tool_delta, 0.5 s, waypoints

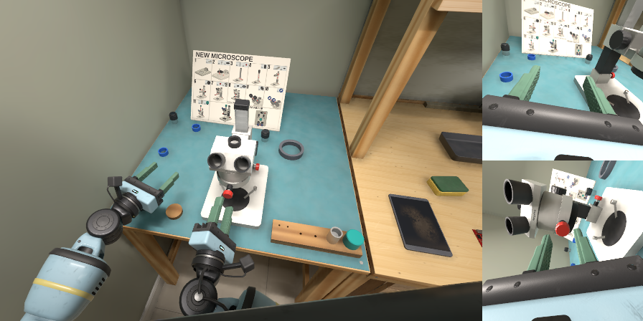R -43 491 299, 18 -1 98, 46 88 -7, 36. L -232 515 435, 45 6 89, 89 5 -45, 71. Base. Head -6 47. Camera 647, 0 73 68, 100 0 0

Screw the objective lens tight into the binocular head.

R500500500 L489493479512479562500 B500500500
